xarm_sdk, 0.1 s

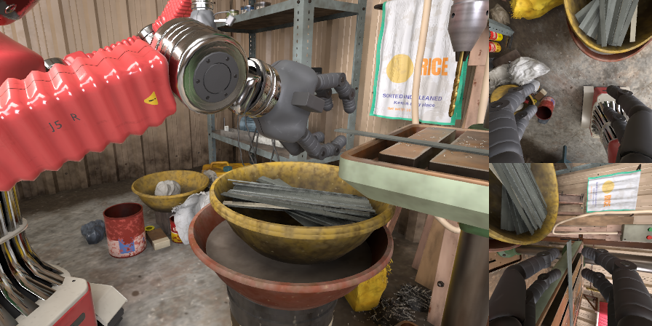R 863 -31 722, 56 76 -33, 20 26 94, 31, tips 18 -23 147, 18 24 147, -18 24 147, -18 -23 147. L 527 383 801, 0 0 -100, 0 -100 0, 105, tips 18 61 147, 18 -61 147, -18 -61 147, -18 61 147. Camera 838 -494 795, -21 93 -29, 98 22 -1
right.set_servo_cartesian([863.4, -31.4, 722.0, 109.3, -0.1, 143.5])
right.set_gripper_position(212)
right.move_thumb(18.4, -23.1, 146.6)
right.move_index(18.4, 24.3, 146.8)
right.move_middle(-18.4, 24.3, 146.8)
right.move_ring(-18.4, -23.0, 147.0)
left.set_servo_cartesian([527.4, 383.1, 800.7, 180.0, 0.1, 0.1])
left.set_gripper_position(710)
left.move_thumb(18.4, 60.7, 146.9)
left.move_index(18.4, -60.7, 146.9)
left.move_middle(-18.4, -60.7, 146.9)
left.move_ring(-18.4, 60.7, 146.9)

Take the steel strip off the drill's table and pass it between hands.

right.set_servo_cartesian([882.1, -13.9, 704.8, 101.0, 0.2, 143.0])
right.set_gripper_position(66)
right.move_thumb(18.4, -10.1, 141.6)
right.move_index(18.4, 4.3, 139.8)
right.move_middle(-18.4, 4.3, 139.8)
right.move_ring(-18.4, -2.0, 139.0)
left.set_servo_cartesian([527.3, 383.2, 800.5, 180.0, 0.1, 0.1])
left.set_gripper_position(615)
left.move_thumb(18.4, 55.7, 146.9)
left.move_index(18.4, -49.7, 146.9)
left.move_middle(-18.4, -49.7, 146.9)
left.move_ring(-18.4, 49.7, 146.9)
